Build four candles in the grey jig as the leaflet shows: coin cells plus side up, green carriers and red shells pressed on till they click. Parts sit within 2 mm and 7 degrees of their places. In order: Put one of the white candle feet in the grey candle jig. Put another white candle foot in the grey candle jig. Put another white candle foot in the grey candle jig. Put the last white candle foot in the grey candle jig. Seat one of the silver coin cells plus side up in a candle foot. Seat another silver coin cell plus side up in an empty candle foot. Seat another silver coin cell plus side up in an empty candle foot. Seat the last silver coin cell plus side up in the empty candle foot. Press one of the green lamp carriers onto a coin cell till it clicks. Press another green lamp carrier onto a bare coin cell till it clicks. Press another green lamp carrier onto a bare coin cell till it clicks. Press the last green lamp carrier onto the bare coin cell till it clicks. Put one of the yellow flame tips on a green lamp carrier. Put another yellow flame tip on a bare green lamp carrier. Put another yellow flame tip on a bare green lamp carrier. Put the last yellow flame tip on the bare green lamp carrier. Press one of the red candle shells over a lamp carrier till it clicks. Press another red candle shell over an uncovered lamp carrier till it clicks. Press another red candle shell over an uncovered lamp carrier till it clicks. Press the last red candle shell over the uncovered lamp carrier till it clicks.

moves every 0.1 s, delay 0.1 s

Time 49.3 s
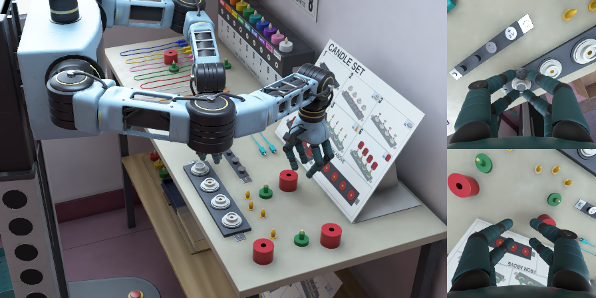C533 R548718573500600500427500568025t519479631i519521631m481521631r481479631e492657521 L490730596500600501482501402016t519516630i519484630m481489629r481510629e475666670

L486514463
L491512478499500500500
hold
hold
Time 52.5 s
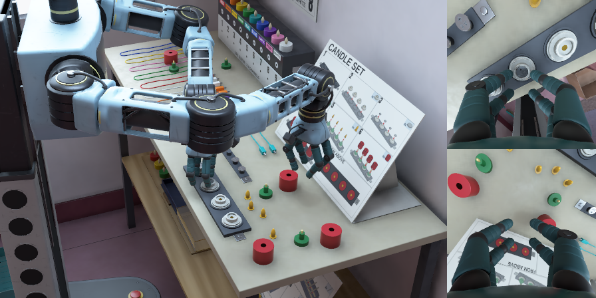C533 R548718573500600500427500568025t519479631i519521631m481521631r481479631e492657521 L486736587500600500484500401024t519520630i519480631m481481631r481519631e476670662

L500474528500479500500t500498500i500504499m500504499r500496499
R498498502 L501471542500477500500t500499501i500499501m500499501r500501501
R493493507500499500500 L502471555500475500500t500498500i500504499m500504499r500496499e489483552
R486489515 L502473563500475500500t500500501i500499501m500498501r500502501
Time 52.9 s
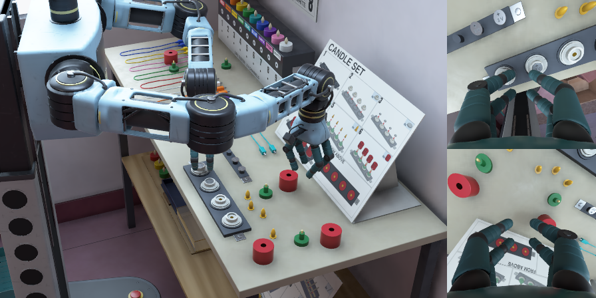C533 R548718573500600500427500568025t519479631i519521631m481521631r481479631e492656521 L487727598500600499508499400019t519518631i519483631m481483631r481517631e475666673

R476491527500498500500 L502475568501475500500
R466496538500497500500 L501478570501475501500t500501500
R459504546 L501481571501475501500
R455510550500497500500e504505520 L501483571501475501500i500499500
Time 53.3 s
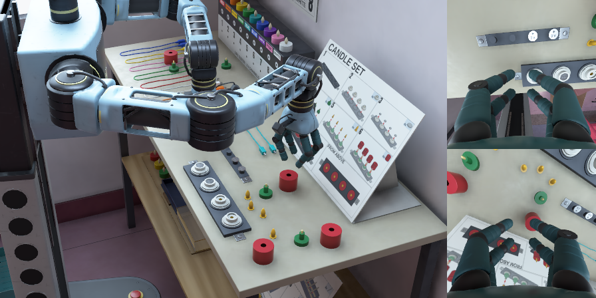C533 R539716583500600500425500566025t519479631i519521631m481521631r481479631e492656522 L488720619500600499534499406021t519519631i519482631m481482631r481518631e466662693

R453516552501497500500e504506523 L502485572501475501500
R453519552501497501500e504508528 L502487572501475501500
R453522551501497501500e503510530 L502490573501475501500
R454525549 L502492572501474500500
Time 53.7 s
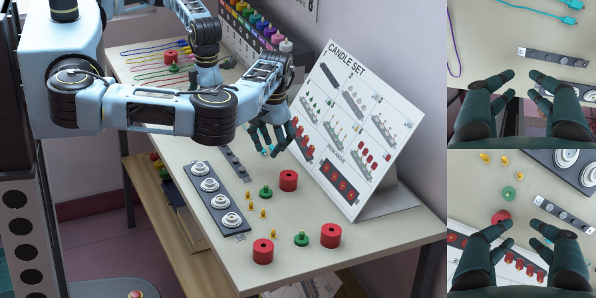C533 R525722600500600500423500564025t519479631i519521631m481521631r481479631e494658530 L489716641500600499558499419021t519519631i519481631m481481631r481518631e452659709

R457528546500497500500 L501495569501474500500
R462530541 L501499564501475500500
R470529532501497500500 L501506553501475500500
R479527522501497500500 L501510539501476500500
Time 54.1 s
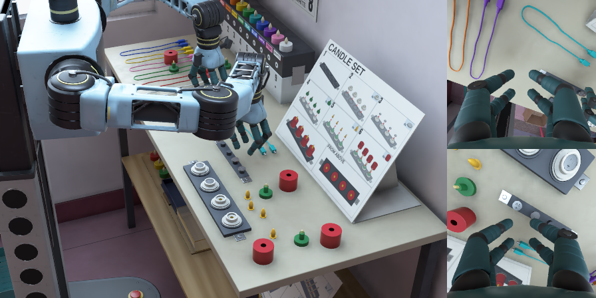C533 R513731614500600499421501562025t519479631i519521631m481521631r481479631e494663541 L490715662500600499578499438021t519519631i519481631m481481631r481518631e437658718

R487518512 L500509523501482500500
hold
R497503501 L499502504501496500500
hold
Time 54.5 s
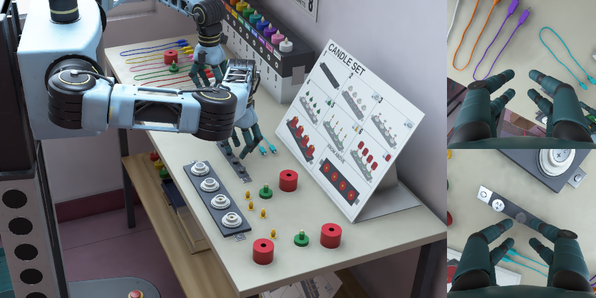C533 R510735617500600500420500560025t519479631i519521631m481521631r481479631e493666543 L490718668500600500587500451021t519519631i519481631m481481631r481518631e433658719

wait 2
R499500499
hold
R499500498 L500499497
L500499496
hold
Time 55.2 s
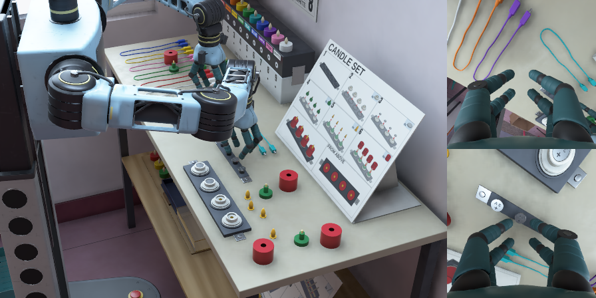C533 R510736617500600500420500560025t519479631i519521631m481521631r481479631e493666543 L490718668500600500587500451021t519519631i519481631m481481631r481518631e433658719

hold
hold
L499499499
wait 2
R500505498
R500511498
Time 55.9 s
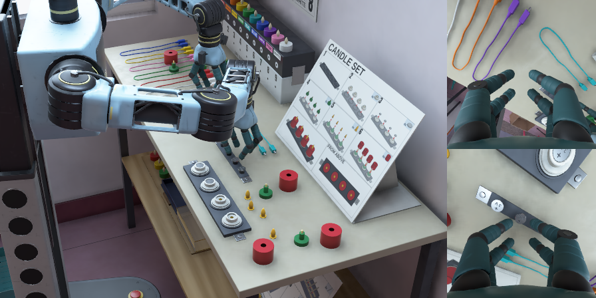C533 R510736617500600500420500560025t519479631i519521631m481521631r481479631e493666543 L490718668500600500587500451021t519519631i519481631m481481631r481518631e434658719

R500512498
R500510498t500506500i500495500m500496500r500505500
R500506498
R499504498t500506500m500496500r500505500
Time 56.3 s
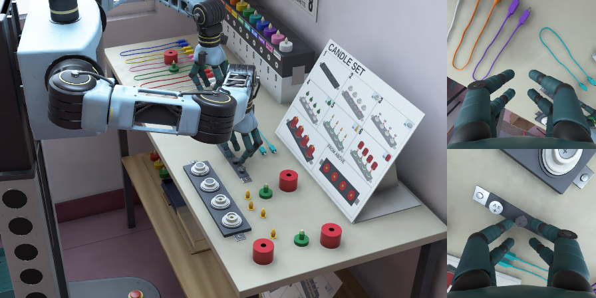C533 R510739616500600500420500560021t519482631i519519631m481519631r481481631e493668543 L490718668500600500587500451021t519519631i519481631m481481631r481518631e434658719

Ri500496500m500496500r500504500
R499501499t500503498i500495498m500497499r500504498
Rt500505498i500493498m500495499r500505498
R499499498500501500500m500496498
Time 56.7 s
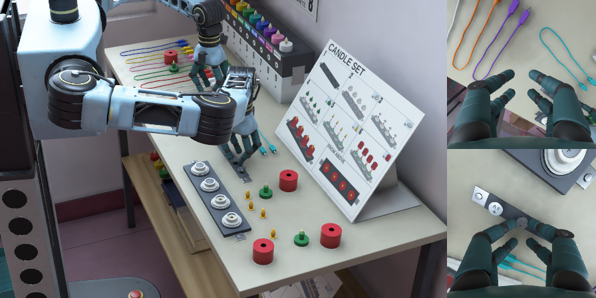C533 R510740616500600500420500560016t519485631i519517631m481514630r481487630e493668543 L490718668500600500587500451021t519519631i519481631m481481631r481518631e434658719

R498491493500508500500t500506499i500492498m500496499r500504499
R497483484500515500500e503490485
R495477470500521500500e503486468
R493476455500524500500e501485453
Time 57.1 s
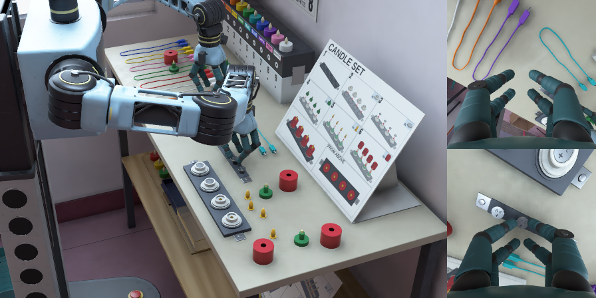C533 R510736613500600500428500569015t519486631i519517631m481511629r481491629e493666539 L490718668500600500587500451021t519519631i519481631m481481631r481518631e434658719

R490479443500525500500t500504498i500493497m500501500r500499500e497487442
R489482435500526500500t500503499i500494498m500502501r500498501e492489438
R488487431500526501500t500502499i500495498m500503501r500497501e486491435
R488492430499526501500t500504499i500493498m500501500r500499500
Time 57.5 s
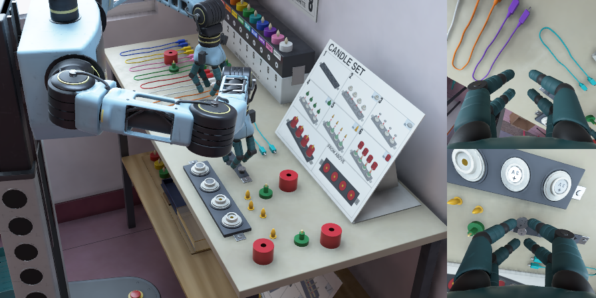C533 R507730594501600501450500586016t519485631i519517631m481512630r481489630e491662520 L490718668500600500587500451021t519519631i519481631m481481631r481518631e434658719

R488498432499526501500i500492497m500499499r500501499
R489503437499526501500t500505498r500502499
R490510449499526501500
R493515463499524501500m500499500
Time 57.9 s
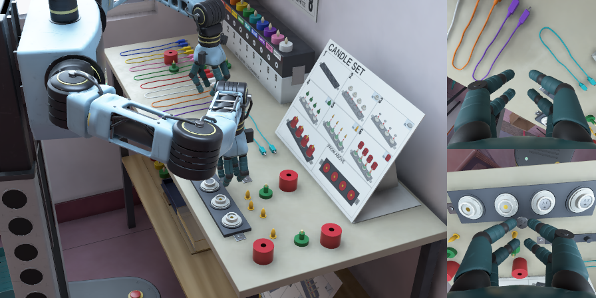C533 R503731574501600501476499597015t519485631i519517631m481511629r481490629e483661501 L490718668500600500587500451021t519519631i519481631m481481631r481518631e434658719

R495513478499518501500
hold
hold
hold
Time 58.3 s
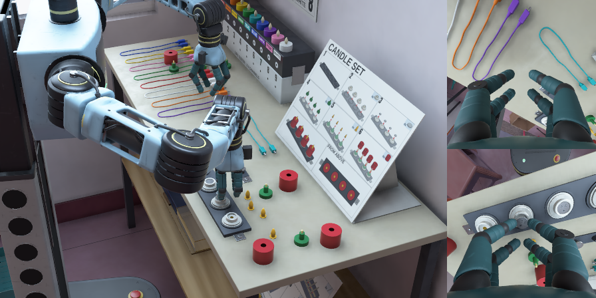C533 R502734569500600500491500600015t519485631i519517631m481511629r481490629e481662497 L490718668500600500587500451021t519519631i519481631m481481631r481518631e434658719

hold
hold
R500502499
R500505499
R500506499
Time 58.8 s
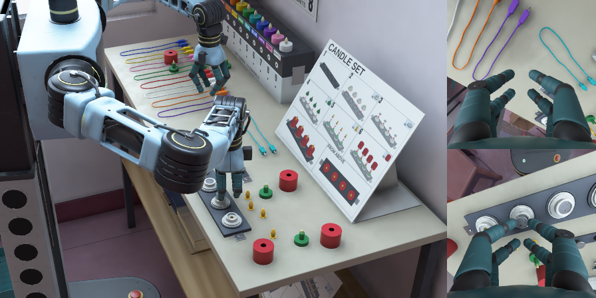C533 R502735569500600500491500600015t519485631i519517631m481511629r481491629e481663498 L490718668500600500587500451021t519519631i519481631m481481631r481518631e434658719

R500505499t500503499i500494498
Rt500501500i500498500
R499501500t500499500i500501500m500501500r500499500
Rt500497500i500503500m500504500r500496500
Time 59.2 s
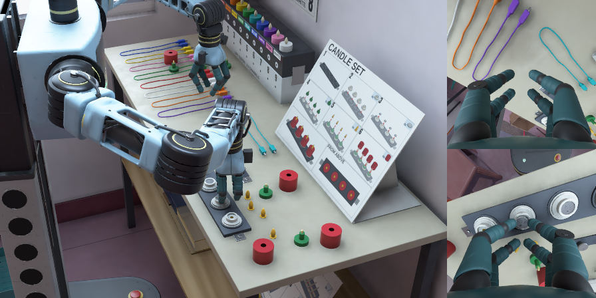C533 R503736569500600500491500600017t519485631i519517631m481511629r481491629e481663498 L490718668500600500587500451021t519519631i519481631m481481631r481518631e434658719

Rt500495499i500505499m500505500r500494500
Rt500496500i500505500
Rt500497500i500503500m500503500r500496500
Ri500499500m500504501r500496501
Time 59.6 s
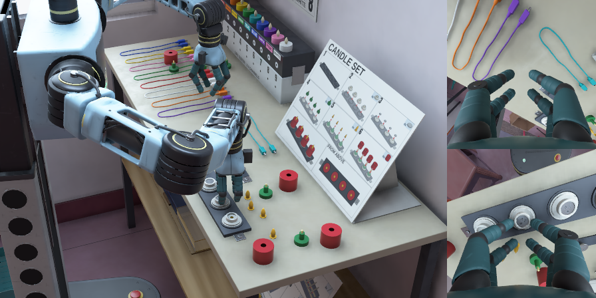C533 R503736569500600500491500600026t519480631i519522631m481516629r481485629e481663498 L490718668500600500587500451021t519519631i519481631m481481631r481518631e434658719

Ri500499500m500504502r500495502
Rm500504502
Rr500497501
hold
Rm500501500
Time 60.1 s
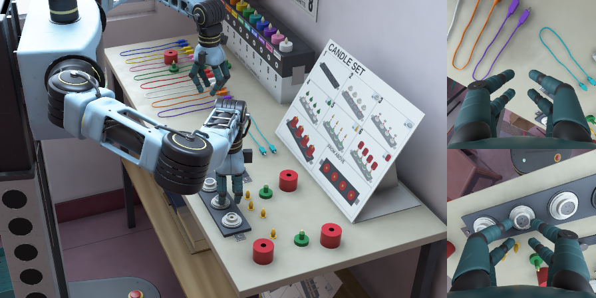C533 R503736569500600500491500600026t519479631i519521631m481521631r481479631e481663498 L490718668500600500587500451021t519519631i519481631m481481631r481518631e434658719

Rm500501500
Rr500499500
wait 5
R502493507500507500500
R505487514500514500500
R510485527500520500500e516496525
R515486539500522500500
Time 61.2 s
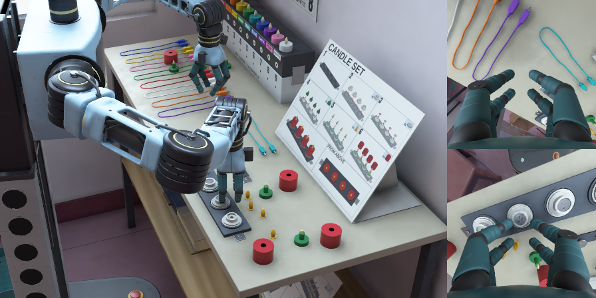C533 R504734571499600500500500600026t519479631i519521631m481521631r481479631e483663501 L490718667500600500587500451021t519519631i519481631m481481631r481518631e434658719

R519491549500523499500
R521495554501523499500
R521501554501523499500
R519505551501523499500
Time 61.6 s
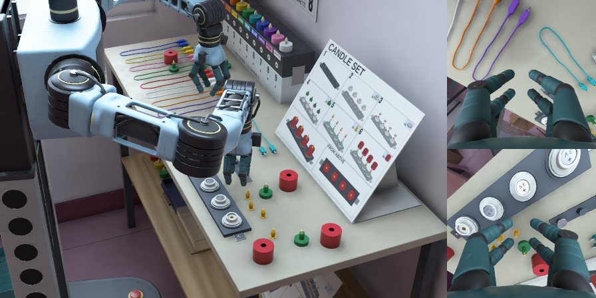C533 R509731584499600499521501598026t519479631i519521631m481521631r481479631e488663512 L490718668500600500587500451021t519519631i519481631m481481631r481518631e434658719

R515511541501523499500
R510514529501521499500
R506512516501516499500
R503507507
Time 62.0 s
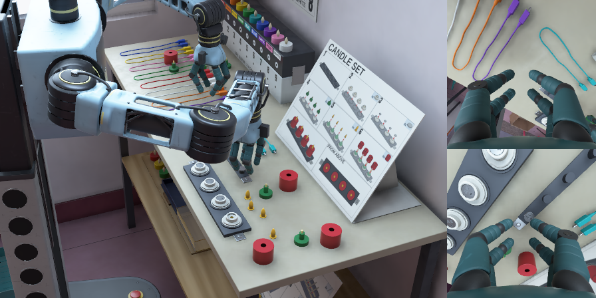C533 R515735599499600500547500588026t519479631i519521631m481521631r481479631e492667527 L490718668500600500587500451021t519519631i519481631m481481631r481518631e434658719

hold
hold
hold
hold
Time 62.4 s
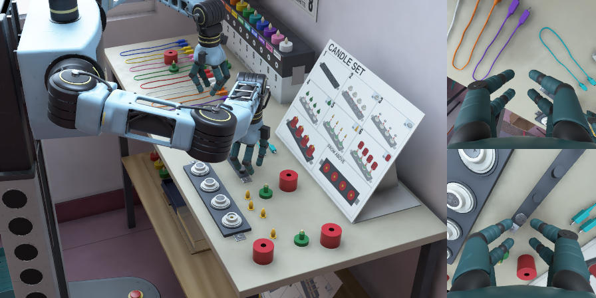C533 R516736600500600500552500586026t519479631i519521631m481521631r481479631e492667528 L490718668500600500587500451021t519519631i519481631m481481631r481518631e434658719

R499505499e501499503
R499510499
R499511499
R499509499t500505500i500496500m500495500r500504500
R499506499
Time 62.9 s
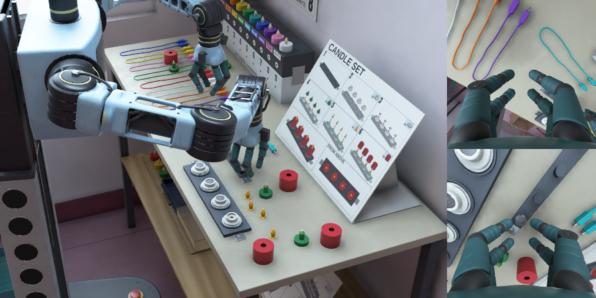C533 R516739600500600500552500586026t519479631i519521631m481521631r481479631e492668529 L490718668500600500587500451021t519519631i519481631m481481631r481518631e434658719

Rt500505500i500496500m500495500r500504500
Rt500503500i500496500m500496500r500504500
Rt500502499i500498499m500497499r500502499
Rt500504498i500494498m500494498r500505498
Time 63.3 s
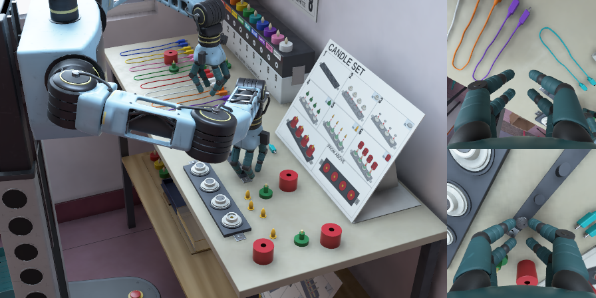C533 R515740600500600500552499586017t519484631i519518631m481515631r481484631e492668529 L490718668500600500587500451021t519519631i519481631m481481631r481518631e434658719

R499499498500501500500
R498493493500506500500t500504499i500493498r500504499
R497485486500511500500
R494479473500516500500
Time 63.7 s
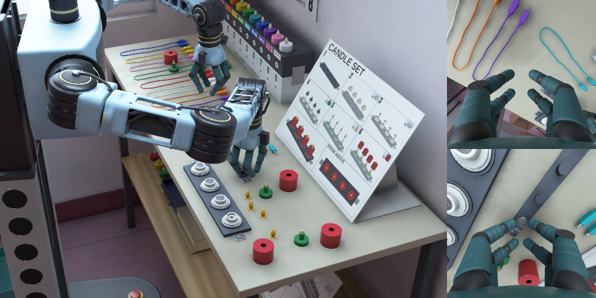C533 R515738599500600500556500583016t519485631i519517631m481510629r481488629e492668527 L490718668500600500587500451021t519519631i519481631m481481631r481518631e434658719

R492477460500518500500
R490479449500519500500
R489482442499519500500
R488486438499519501500e478489446
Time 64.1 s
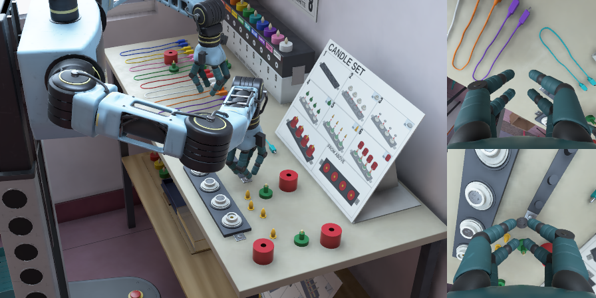C533 R513732587501600501569499572015t519485631i519517631m481510629r481489629e490665517 L490718668500600500587500451021t519519631i519481631m481481631r481518631e434658719

R488490436499519501500e473490446
R487494435499519501500e468490446
R487497435499519501500
R488501438499519501500
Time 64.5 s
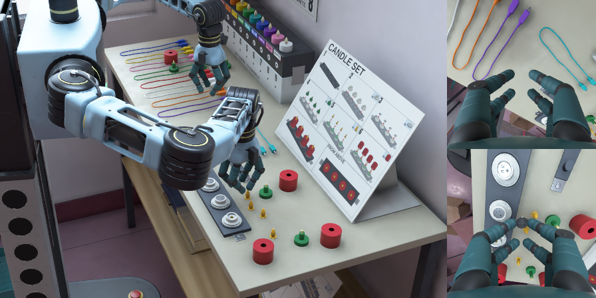C533 R509729565501600500584499554015t519485631i519517631m481510629r481489629e479661495 L490718668500600500587500451021t519519631i519481631m481481631r481518631e434658719

R489506443499519501500
R491512455499519500500
R493515468499518500500
R495513481500514500500
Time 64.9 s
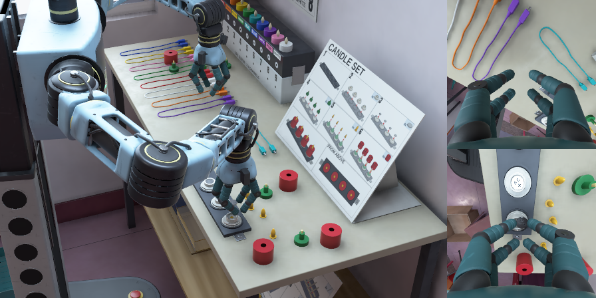C533 R506732550500600500593500536015t519485631i519517631m481510629r481489629e469661485 L490718667500600500587500451021t519519631i519481631m481481631r481518631e434658719

hold
hold
hold
hold
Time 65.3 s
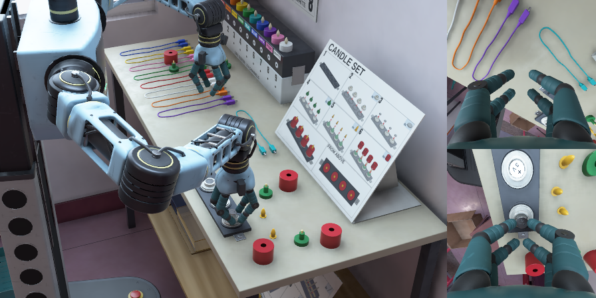C533 R506734547500600500596500529015t519485631i519517631m481510629r481489629e467662483 L490718667500600500587500451021t519519631i519481631m481481631r481518631e434658719

R499502500
R499505500
R499506500
R499505500t500503499i500495499
Rt500501500i500498500
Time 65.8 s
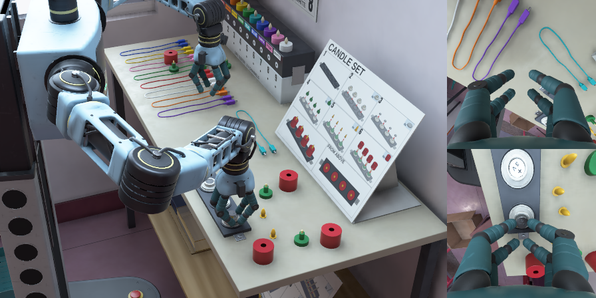C533 R506735547500600500596500529015t519485631i519517631m481510629r481489629e467662484 L490718667500600500587500451021t519519631i519481631m481481631r481518631e434658719

Rt500499500i500501500m500501500r500499500
Rt500497500i500503500m500504500r500496500
Rt500495500i500504499m500505500r500495500
hold
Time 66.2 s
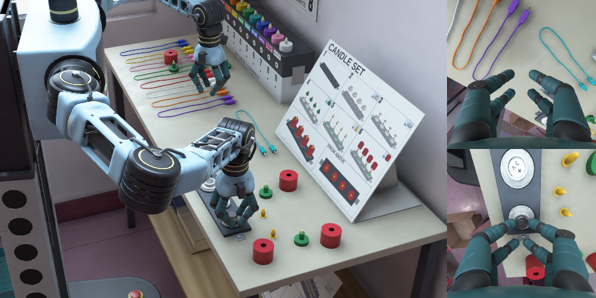C533 R506736547500600500596500529019t519484631i519519631m481511629r481488629e467662484 L490718667500600500587500451021t519519631i519481631m481481631r481518631e434658719

Ri500501500m500505501r500497501
Rm500505501r500496501
Rt500499500m500505501r500496501
Rm500504501r500496501
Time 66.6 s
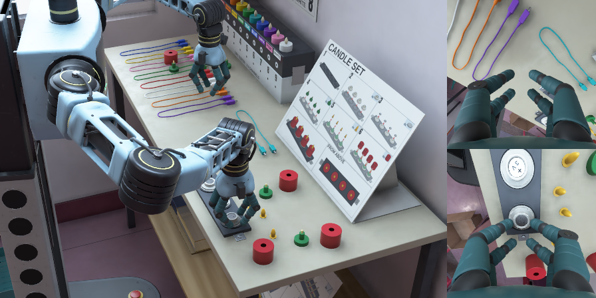C533 R506736547500600500596500529025t519480631i519521631m481517630r481483630e467662484 L490718667500600500587500451021t519519631i519481631m481481631r481518631e434658719

Rm500503501r500497501
hold
hold
R502493505500506500500t500502500i500498500m500497500r500502500
R507486512500512500500t500504499i500494499m500493499r500506499
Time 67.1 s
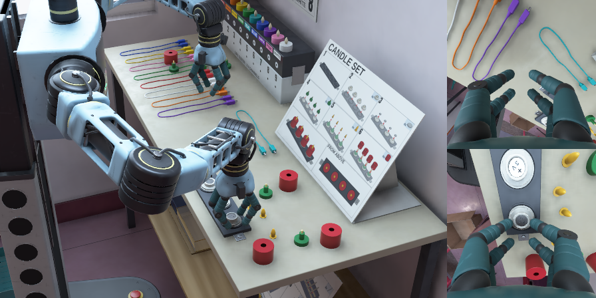C533 R506736548500600500596500528025t519479631i519520631m481520631r481480631e467662484 L490718667500600500587500451021t519519631i519481631m481481631r481518631e434658719

R515482524500516500500t500501500i500498500m500498500r500502500
R522482534500518500500t500504499i500494498m500494498r500506499
R528485543500519500500t500500501i500501501m500502501r500498501e537499539
R531489548500519500500r500498501
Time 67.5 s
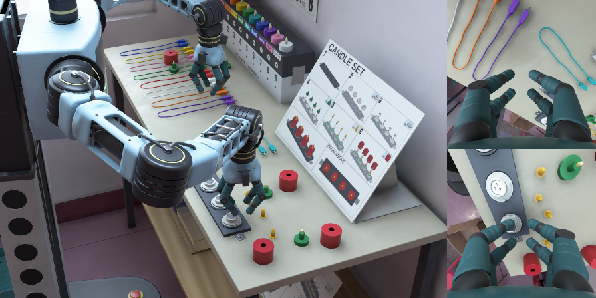C533 R512730557500600500600500510017t519483630i519516630m481515630r481484630e475662491 L490718667500600500587500451021t519519631i519481631m481481631r481518631e434658719

R531495549500519500500
R529500547500519500500m500502500
R523506538500519499500i500501500
R517510528500518499500
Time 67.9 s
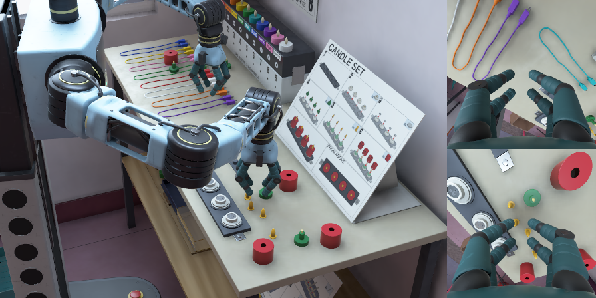C533 R522730571499600499599501489020t519482631i519518631m481518631r481482631e485663505 L490718668500600500587500451021t519519631i519481631m481481631r481518631e434658719

R510509516500513499500
hold
hold
hold
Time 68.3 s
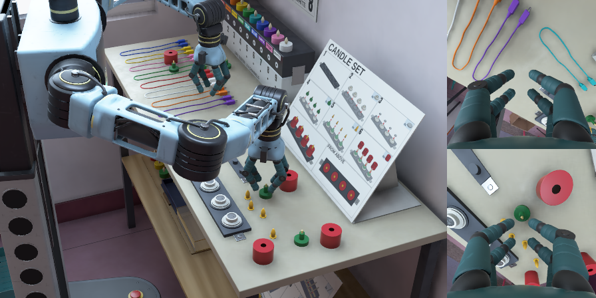C533 R524732575499600499598501478021t519482631i519519631m481518631r481482631e487665510 L490718668500600500587500451021t519519631i519481631m481481631r481518631e434658719

hold
R499510500
R500518500
R500521500
R500518500t500506500i500495500m500495500r500505500
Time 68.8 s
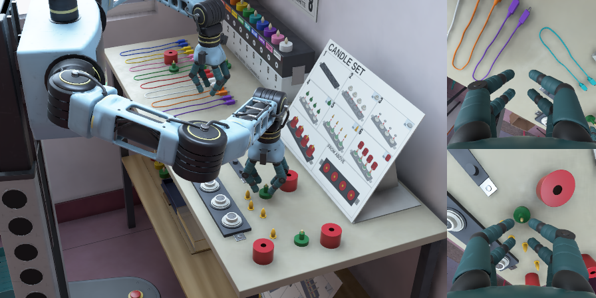C533 R524734576499600499597501478021t519482631i519519631m481518631r481482631e487666510 L490718668500600500587500451021t519519631i519481631m481481631r481518631e434658719

R499512499
Rt500506500i500495500r500505500
Rt500505500i500495500m500495500r500505500
Ri500495500m500495500r500504500
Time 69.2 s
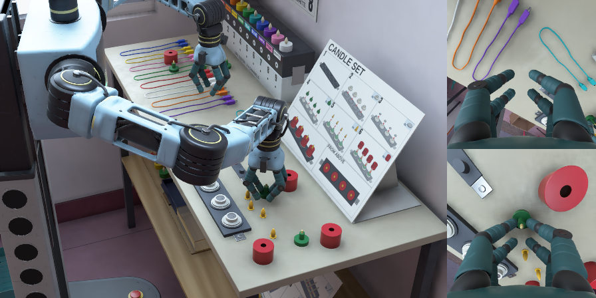C533 R524739576499600499597501478011t519487632i519514631m481514631r481487631e487668511 L490718668500600500587500451021t519519631i519481631m481481631r481518631e434658719

Rt500504498i500494497m500495498r500505498
R500500499500501500500t500508496i500488494m500491495r500510495
R498490499500505499500t500509495i500486493m500490494r500511494
R494478498500509499500t500509496i500486494
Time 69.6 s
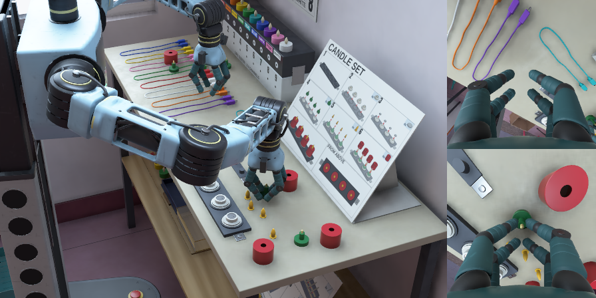C533 R525739575499600499597500477007t519489631i519513631m481507628r481494629e487668511 L490718668500600500587500451021t519519631i519481631m481481631r481518631e434658719

R484466494500513499500t500509496i500485494m500492497r500508496e496484485
R471461489501514500500i500485493m500492497
R456467484501515500500
R445477480500515501500
